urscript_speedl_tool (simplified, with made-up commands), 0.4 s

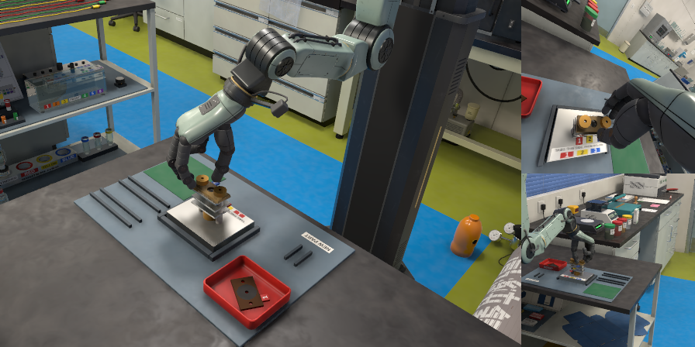R -70 528 767, 0 100 1, -95 1 -30, 31, tips 20 31 148, 31 81 150, 8 81 150, -13 49 79. Base. Camera 641, 4 56 83, 100 -8 0

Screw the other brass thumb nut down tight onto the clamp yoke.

speedl(in_tool([-0.001, 0.000, -0.001, 0.00, -0.01, -1.10]), a=5)
rq_move(188)
set_thumb([0.000, 0.000, 0.000])
set_index([0.000, 0.000, 0.000])
set_middle([0.000, 0.000, 0.000])
set_ring([0.000, 0.000, 0.000])
set_base([0.000, 0.000, 0.000])
